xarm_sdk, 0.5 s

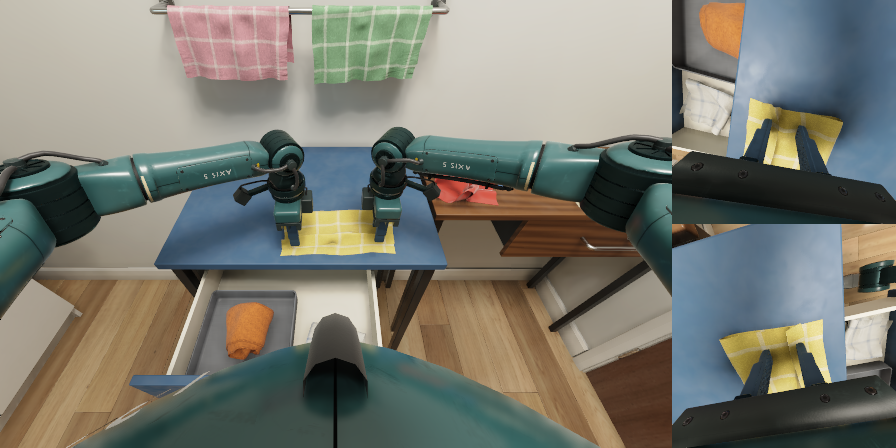R 519 -97 190, 1 1 -100, -100 0 -1, 34. L 508 90 190, 0 0 -100, 100 4 0, 34. Base. Head 0 48. Camera 108 0 666, 67 0 -74, 0 -100 0
right.set_servo_cartesian([518.7, -96.9, 190.1, -179.7, 0.7, -90.1])
right.set_gripper_position(265)
left.set_servo_cartesian([508.5, 90.1, 190.1, -180.0, 0.2, 92.5])
left.set_gripper_position(263)
base.move(0.0, 0.0, 0.0)
head.move(-0.1, 48.0)

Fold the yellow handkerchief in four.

right.set_servo_cartesian([517.8, -96.9, 187.0, -179.7, 0.7, -90.1])
left.set_servo_cartesian([507.9, 89.9, 187.6, -179.9, 0.2, 92.2])
